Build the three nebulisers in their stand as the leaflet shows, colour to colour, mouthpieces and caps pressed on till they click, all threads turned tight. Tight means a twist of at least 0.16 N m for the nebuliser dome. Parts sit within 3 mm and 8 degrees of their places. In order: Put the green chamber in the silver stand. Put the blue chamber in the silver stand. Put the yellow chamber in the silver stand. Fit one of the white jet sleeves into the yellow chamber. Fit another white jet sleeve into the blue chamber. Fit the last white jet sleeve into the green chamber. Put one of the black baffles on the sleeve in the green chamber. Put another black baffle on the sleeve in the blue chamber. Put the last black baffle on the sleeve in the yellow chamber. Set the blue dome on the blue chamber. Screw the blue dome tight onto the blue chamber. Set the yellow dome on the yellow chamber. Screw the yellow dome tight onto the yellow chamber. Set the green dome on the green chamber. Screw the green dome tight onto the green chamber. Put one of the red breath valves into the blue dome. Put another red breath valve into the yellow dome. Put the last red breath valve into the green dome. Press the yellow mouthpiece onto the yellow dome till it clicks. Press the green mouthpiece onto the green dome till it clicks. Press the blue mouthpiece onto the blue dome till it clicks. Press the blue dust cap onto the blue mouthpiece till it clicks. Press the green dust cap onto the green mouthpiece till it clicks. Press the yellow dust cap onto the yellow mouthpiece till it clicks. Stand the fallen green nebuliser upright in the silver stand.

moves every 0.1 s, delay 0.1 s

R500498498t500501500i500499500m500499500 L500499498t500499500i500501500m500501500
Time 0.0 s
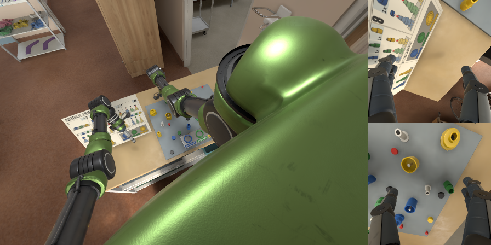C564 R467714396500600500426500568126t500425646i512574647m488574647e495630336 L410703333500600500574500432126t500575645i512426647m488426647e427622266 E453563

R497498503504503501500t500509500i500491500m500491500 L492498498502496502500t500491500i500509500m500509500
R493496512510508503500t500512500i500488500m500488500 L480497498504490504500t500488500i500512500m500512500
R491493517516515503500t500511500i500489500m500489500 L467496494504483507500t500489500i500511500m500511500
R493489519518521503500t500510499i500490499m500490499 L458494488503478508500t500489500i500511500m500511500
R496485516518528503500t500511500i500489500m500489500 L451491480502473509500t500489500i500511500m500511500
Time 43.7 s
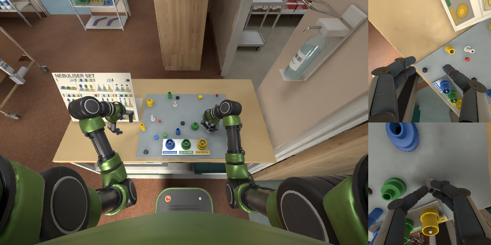C561 R534690348504600499594496465005t500489645i512510646m488512646e552655258 L424659334500600500564500577056t500537645i512464647m488464647e437656256 E500560

Rt500504498i500495498
hold
Rt500505498
hold
hold
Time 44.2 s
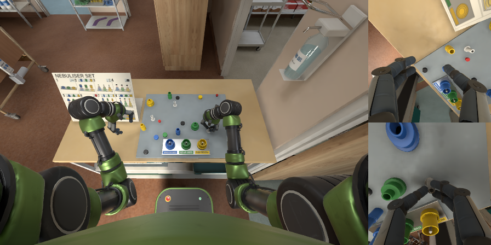C561 R534690348504600499594496465004t500489645i512510646m488512646e552655258 L424659334500600500564500577056t500537645i512464647m488464647e437656256 E500560

R500490499500500499500
R499478498
R496461493
R492451485499500499500
R485454469499500498500
R478465455m500496498
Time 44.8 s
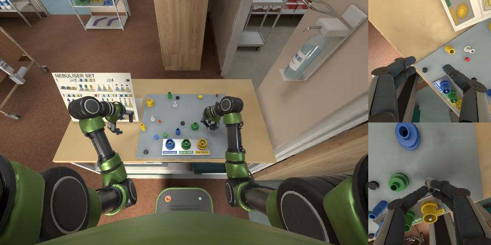C561 R533681346505600499593495465004t500489645i512510646m488512646e552655260 L424659334500600500564500577056t500537645i512464647m488464647e437656256 E500560

R474481447499500498500t500506498i500495498m500495498
R474493448499500498500t500507498i500494498m500494498
R480501458
R486504470499500499500t500506498i500495498m500495498
R492504482t500504498i500496498m500496498
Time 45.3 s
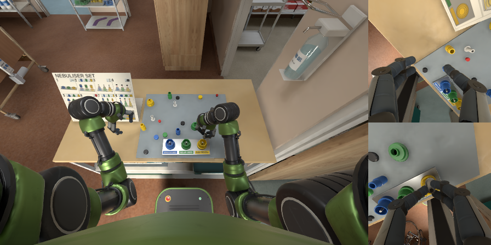C561 R524673328508600498593492465004t500490645i512510646m488511646e552656249 L424659334500600500564500577056t500537645i512464647m488464647e437656257 E500560

hold
hold
Ri500496499m500497499
R500500498
hold
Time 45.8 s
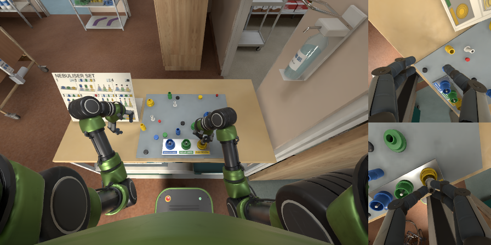C561 R522674324508600497593492465004t500489645i512510646m488511646e553657245 L424659334500600500564500577056t500537645i512464647m488464647e437656256 E500560

hold
hold
hold
R500502499
R500504499
R500506499
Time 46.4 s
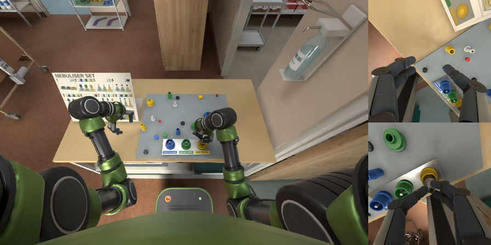C561 R522674324508600497593492465004t500489645i512510647m488511646e553657245 L424659334500600500564500577056t500537645i512464647m488464647e437656256 E500560

R500507499
R500507499
R501507499
R501507499
R501508499
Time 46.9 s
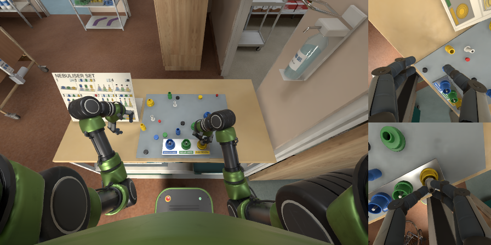C561 R522677324508600497593492465004t500489645i512510647m488511646e553657243 L424659334500600500564500577056t500537645i512464647m488464647e437656256 E500560

R500508499
R500508499
R500507500
R500507499
R501507499
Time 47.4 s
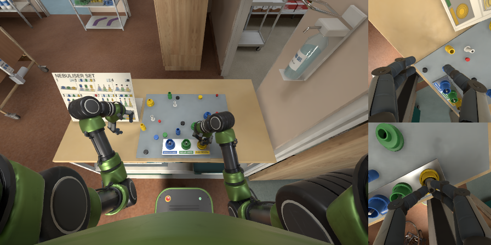C561 R522680324508600497593492465004t500489645i512510647m488511646e553657242 L424659334500600500564500577056t500537645i512464647m488464647e437656256 E500560

R501507499
R501506499
hold
hold
R500500499
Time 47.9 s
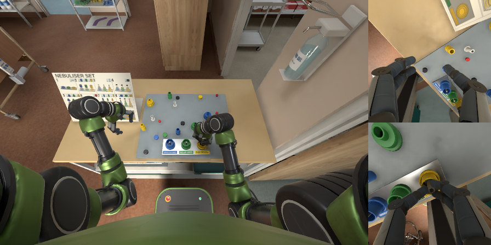C561 R522683324508600497593492465004t500489645i512510647m488511646e554657241 L424659334500600500564500577056t500537645i512464647m488464647e437656256 E500560

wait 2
Rt500503499m500497499
Rt500501500i500499500m500499500
Rt500499500i500501500m500501500
Rt500498500i500503500m500503500
Rt500497500i500504500m500504500
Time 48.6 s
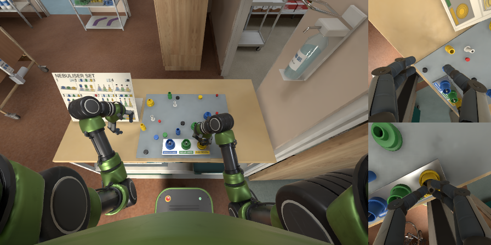C561 R522683324508600497593492465007t500488645i512511647m488512646e554657241 L424659334500600500564500577056t500537645i512464647m488464647e437656256 E500560

Rt500496500i500505500m500505500
hold
Rt500497500i500504500m500502500
Rt500498500
Rt500498500
R501498499t500496500i500503500m500502500 L501500500t500495500i500505500m500505500
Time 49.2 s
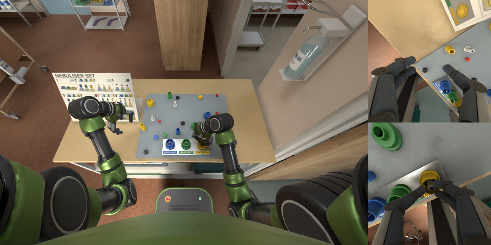C561 R522683324508600497593492465017t500483645i512517647m488517646e554657241 L424659334500600500564500577056t500537645i512464647m488464647e437656256 E500560

R502491500 L505501506500502500500t500488500i500512500m500512500
R506483501500502500500t500494500i500505500m500505500 L511504514500504501500
R519476505501505501500t500493501i500506500m500507501 L520511526500506501500t500495499i500505499m500505499
R534473509501508501500 L527519537499507501500t500481494i500515496m500515496
R548473512501511502500t500497500m500504500 L533525545499507501500t500494499i500505499m500505499
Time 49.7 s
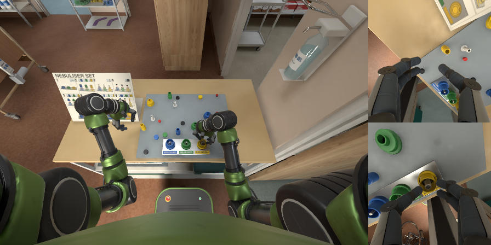C561 R525678325507600498592492462030t500476645i512523647m488522647e553657242 L428661340500600500567500574035t500527645i512475646m488475646e437655259 E500560

R556475514501512502500 L536529549499508501500t500482494i500514496m500514496
R561477515501513502500 L537531550500509501500t500507503i500495502m500495502
R563478516502514502500 L537532549500509501500t500508503
R563478516502515502500 L533531544500508501500
R561480515502515501500 L528529537500508501500
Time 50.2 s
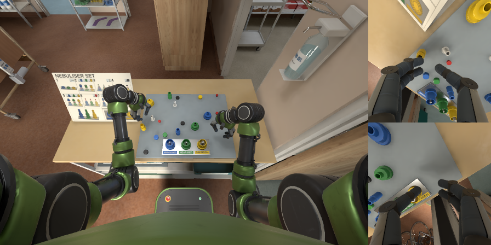C561 R547668331503600498585496447034t500474645i512525647m488525646e553656248 L441673359498600498575503566026t500522645i512479646m488479646e439653269 E500560

R556482514501514501500 L520524526500507500500
R548485512501513501500 L512519515501506500500
R537490508501512501500 L506511507501504500500
R526494505501510501500 L502506502
R515497502501507501500
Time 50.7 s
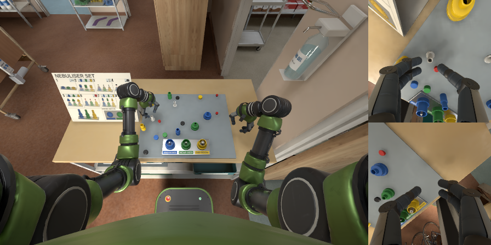C561 R567662336501600499573499432034t500474645i512525647m488525646e557656256 L448682368497600498580504560031t500524645i512477646m488477646e440651276 E500560

hold
hold
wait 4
R499499499
R498500500
hold
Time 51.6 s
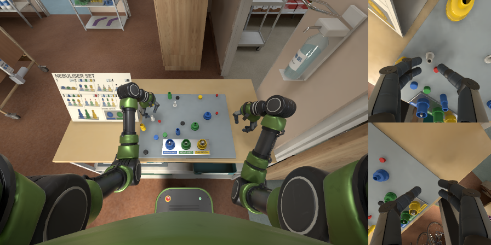C561 R569662337500600500570500429034t500474645i512525647m488525646e558655257 L448682368497600498580504559031t500524645i512477646m488477646e440651276 E500560

hold
R500499499
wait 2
L501508499
L502517500t500496500i500504500m500504500
L502522499t500495500i500505500m500505500
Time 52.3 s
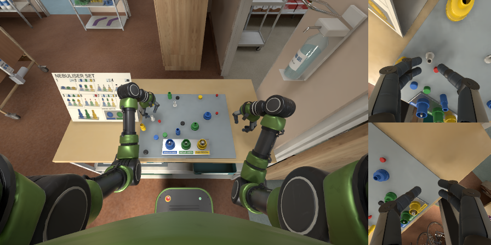C561 R569662337500600500570500429034t500474645i512525647m488525646e558655258 L448683368497600498580504559031t500524645i512477646m488477646e440651276 E500560

L501521499t500495500
L500515499t500495500i500505500m500505500
Lt500495500i500505500m500505500
Lt500499500i500501500m500501500
Lt500495498i500504499m500504499
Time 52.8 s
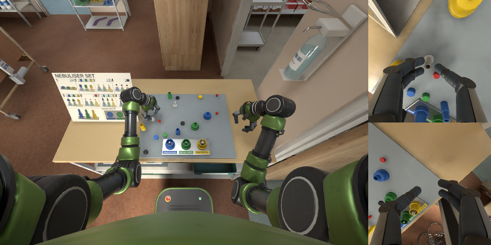C561 R569662337500600500570500429034t500474645i512525647m488525646e558655258 L448690368497600498580504559018t500518645i512483647m488483647e441651274 E500560

Lt500495500i500505500m500505500
Lt500496500i500504500m500504500
Lt500497501i500504501m500504501
Lt500496500i500505500m500504500
Lt500501500i500505500m500505500
Lt500499499i500502499m500501499
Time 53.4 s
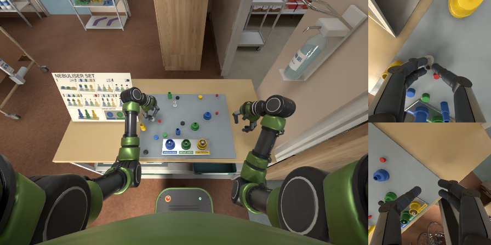C561 R569662337500600500570500429034t500474645i512525647m488525646e558655258 L448690368497600498580504559006t500512646i512489647m488489647e441651274 E500560

Lt500496498i500503498m500503498
Lt500491497i500504498m500504498
Lt500490496i500505498m500505498
Li500506498
Lt500493497m500506498
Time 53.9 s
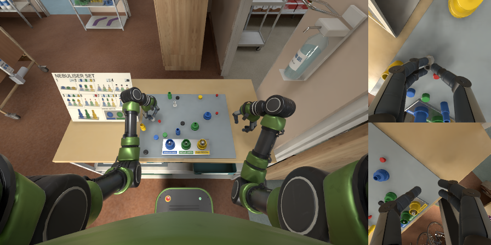C561 R569662337500600500570500429034t500474645i512525647m488525646e558655258 L448690368497600498580504559004t500510645i512489647m488489646e441651274 E500560

hold
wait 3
L500499500
hold
hold
hold
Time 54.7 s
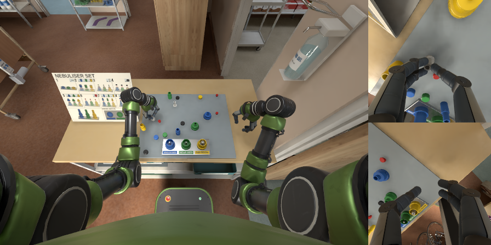C561 R569662337500600500570500429034t500474645i512525647m488525646e558655258 L448690368497600498580504559003t500510644i512489647m488490646e441651274 E500560

L500492499
L501482497
L504468493
L509459486499500501500
L516456474
L524460463
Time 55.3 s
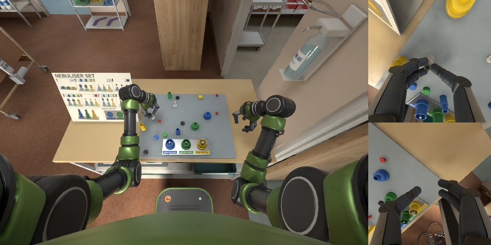C561 R569662337500600500570500429034t500474645i512525647m488525646e558655257 L450682367497600498580504559003t500510644i512489647m488490646e441651275 E500560

L530469454499500501500
L534479448
L536487445499500501500
L537494443
L537497444499500501500
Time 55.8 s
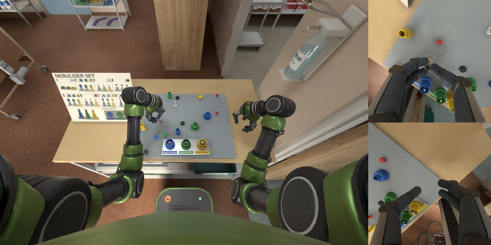C561 R569662337500600500570500429034t500474645i512525647m488525646e558655258 L461671350495600497580506559003t500510644i512489647m488490646e444654265 E500560

L536500445
L533502450499500501500t500494498i500507497m500507497
L528505457
L520508468
L513509479499500500500
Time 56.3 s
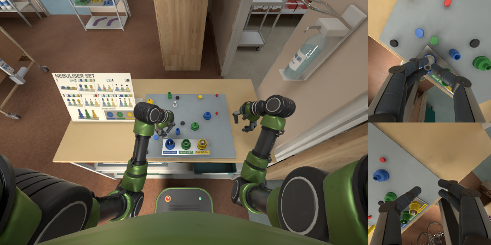C561 R569662337500600500570500429034t500474645i512525647m488525646e558655258 L475671330493600496580507559004t500510645i512490646m488490646e444656249 E500560

L507507488
L503504494499500500500
hold
hold
hold
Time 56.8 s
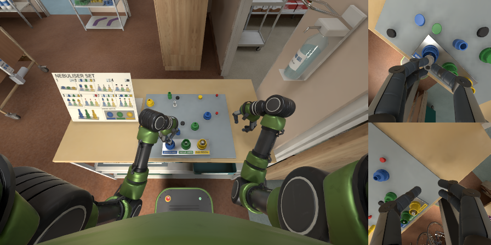C561 R569662337500600500570500429034t500474645i512525647m488525646e558655258 L479673324493600495580508559004t500511645i512490646m488490646e443657245 E500560

L499500499
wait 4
L499502499
L499504498501500499500
L499506498
L499507498
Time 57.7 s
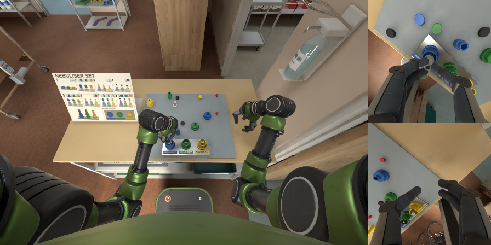C561 R569662337500600500570500429034t500474645i512525647m488525646e558655258 L478674324494600495580508559004t500511645i512490646m488490646e442657244 E500560

L499507499
L499507499
L500507499
L500507499m500505498
L500507499
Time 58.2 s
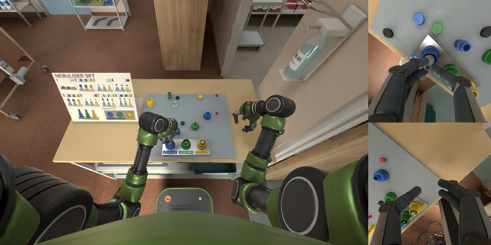C561 R569662337500600500570500429034t500474645i512525647m488525646e558655258 L478677324494600496580507559004t500511645i512490646m488490646e442657242 E500560

L500508499
L499508499
L499508499
L499507499
L500507499
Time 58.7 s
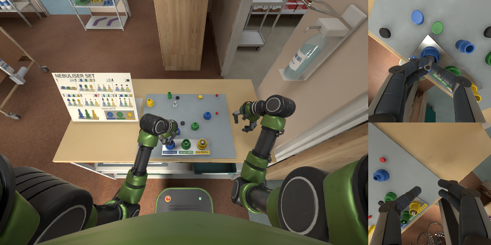C561 R569662337500600500570500429034t500474645i512525647m488525646e558655258 L478680324494600496580507559004t500511645i512490646m488490646e441657241 E500560

L500506499
hold
hold
hold
hold
Lt500496499i500504499m500503499
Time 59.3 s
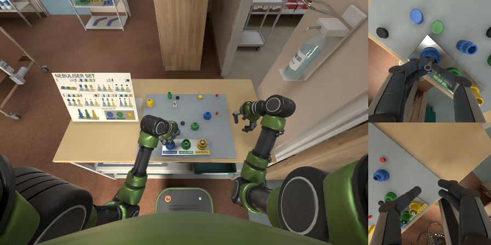C561 R569662337500600500570500429034t500474645i512525647m488525646e558655258 L478682324494600496580507559004t500511645i512490646m488490646e441657240 E500560

Lt500499500i500501500m500501500
Lt500501500i500499500m500499500
Lt500503500i500497500m500497500
Lt500504500i500496500m500496500
Lt500505500i500495500m500495500
Lt500504500i500495500m500495500
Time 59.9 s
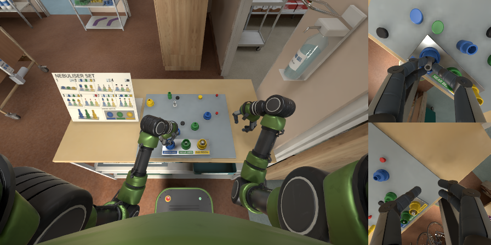C561 R569662337500600500570500429034t500474645i512525647m488525646e558655258 L478682324494600496580507559009t500514645i512487647m488487646e441657240 E500560

Lt500503500
Lt500502500
hold
L500496501t500503500i500497500m500497500
L500488503
L500483514t500506500i500495500m500494500
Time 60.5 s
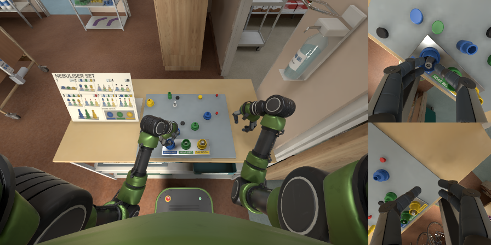C561 R569662337500600500570500429034t500474645i512525647m488525646e558655258 L478682324494600496580507559019t500519645i512482647m488482646e441657240 E500560

L501484533500501499500i500496500
L502490551500502499500
L503496565
L504500571501503499500
L504502573
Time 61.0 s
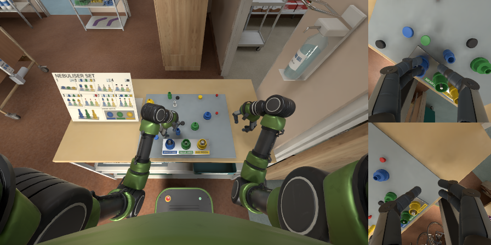C561 R569662337500600500570500429034t500474645i512525647m488525646e558655258 L479678338495600496581507558031t500524645i512477647m488477646e445656254 E500560

L504503573502503499500
L503503574502503499500
L503503574501503499500
L503503574501503499500
L503503571501503499500
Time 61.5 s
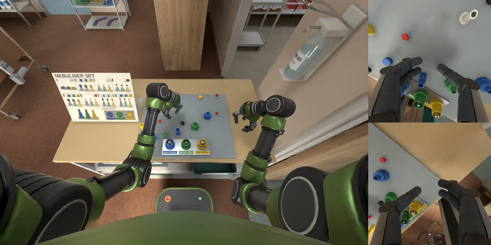C561 R569662337500600500570500429034t500474645i512525647m488525646e558655258 L481679367496600496584505555031t500525645i512477647m488476646e450649279 E500560

L503504564502503499500
L503504553502503499500
L502504539
L501504525
L500502514501501500500
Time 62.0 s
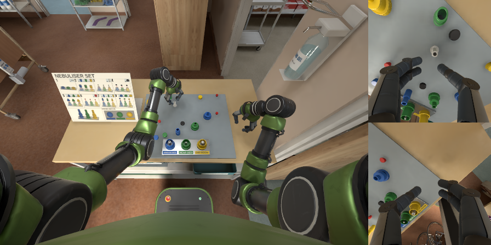C561 R569662337500600500570500429034t500474645i512525647m488525646e558655257 L482681392497600497586504551031t500525645i512477647m488476646e453636300 E500560

hold
hold
hold
hold
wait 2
L500509498
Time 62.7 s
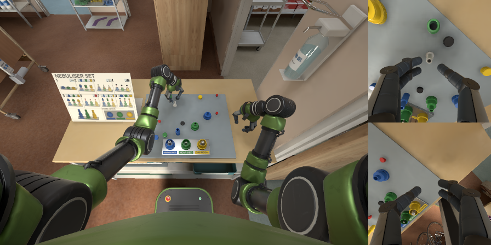C561 R569662337500600500570500429034t500474645i512525647m488525646e558655257 L482682396497600498586504551031t500525645i512477647m488476646e453634303 E500560

L500518498t500496500i500504500m500504500
L500524498t500495500i500505500m500505500
L500522499i500505500
L500515499t500495500i500505500m500505500
Lt500495500i500505500m500505500
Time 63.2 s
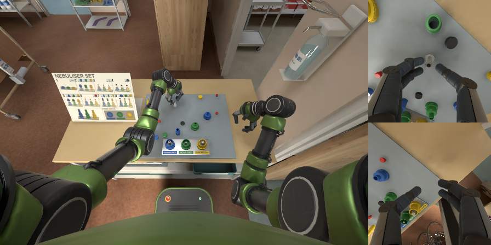C561 R569662337500600500570500429034t500474645i512525647m488525646e558655257 L482689396496600498586504551022t500520645i512481647m488481646e453634303 E500560

Lt500499500i500501500m500501500
Lt500496499i500504499m500503499
Lt500497500i500504500m500503500
Lt500496500i500505500m500504500
Lt500496500i500504500
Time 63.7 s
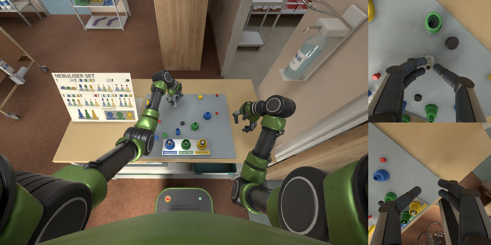C561 R569662337500600500570500429034t500474645i512525647m488525646e558655257 L482690396497600498586504551012t500515645i512487646m488485646e453634303 E500560

Lt500496500i500505500m500504500
Lt500496500i500505500m500504500
Lt500501500i500500499m500504500
Lt500498499i500502499m500501499
Lt500494497i500504498m500503498
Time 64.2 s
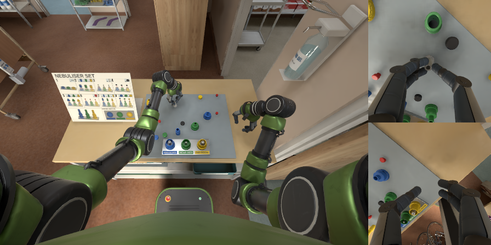C561 R569662337500600500570500429034t500474645i512525647m488525646e558655257 L482690396497600498586504551007t500513646i512490647m488489647e453634303 E500560

Lt500492497i500505498m500503498
Lt500494498i500504499m500503499
hold
hold
L500490498i500505498
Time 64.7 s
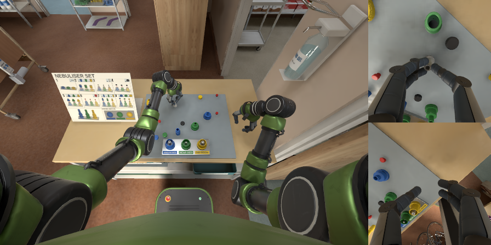C561 R569662337500600500570500429034t500474645i512525647m488525646e558655257 L482690396497600498586504551005t500511645i512490647m488488646e453634303 E500560

L500479496
L502463490
L504452481
L508449466500500501500
L511454451t500495498m500505498
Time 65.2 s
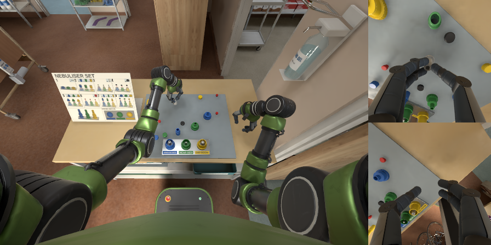C561 R569662337500600500570500429034t500474645i512525647m488525646e558655257 L483679392497600498586504550004t500511645i512490647m488488646e453636301 E500560

L514467439499500501500t500494498i500506498m500506498
L516479431498500501500t500493497
L517490428i500507497m500506498
L518498426498500501500
L518503426
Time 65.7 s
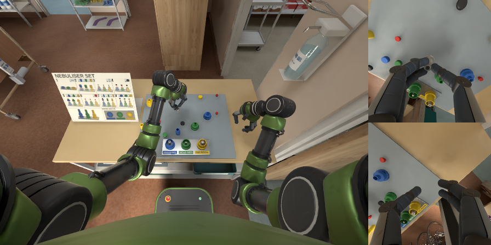C561 R569662337500600500570500429034t500474645i512525647m488525646e558655257 L489668368495600498586505550004t500510645i512491646m488489646e454645287 E500560

L518506425499500502500
L518508426
L518508427
L516508432499500501500
L514507440
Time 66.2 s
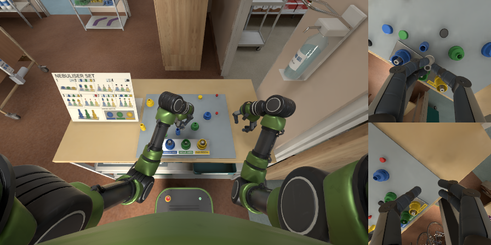C561 R569662337500600500570500429034t500474645i512525647m488525646e558655258 L497671339493600497586507550003t500510645i512491646m488489646e452653265 E500560

L511507454
L507507468498500500500
L504505481
L502503490499500500500
hold
